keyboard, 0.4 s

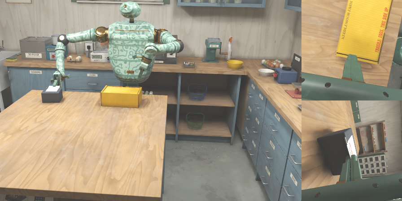R -688 685 2105, 6 13 -99, 1 -99 -13, 0. L -70 570 1948, -37 93 2, 8 1 100, 0. Base. Camera 764, 1 35 94, 100 -2 0

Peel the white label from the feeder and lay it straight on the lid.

R> r23 w7
